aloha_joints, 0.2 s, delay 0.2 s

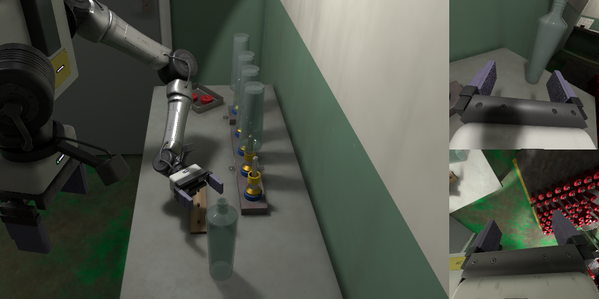R joints 5 106 9 114 111 -96 26, 363 -477 540, 0 0 -100, 0 -100 0, 94. L joints 50 30 -113 97 -72 -54 -51, 455 17 142, 76 -66 0, -66 -76 0, 94. Torso joints 417. Base. Camera 627 -823 915, -11 80 -59, 99 15 2
[0.881, 0.521, -1.964, 1.691, -1.256, -0.949, -0.882, 1.00, 0.094, 1.857, 0.156, 1.995, 1.935, -1.675, 0.451, 1.00, 0.417, 0.000, 0.000, 0.000]

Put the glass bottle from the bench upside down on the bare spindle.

[0.874, 0.321, -1.921, 1.546, -1.147, -0.930, -0.949, 1.00, 0.094, 1.856, 0.155, 1.996, 1.934, -1.675, 0.452, 1.00, 0.418, 0.000, 0.000, 0.000]
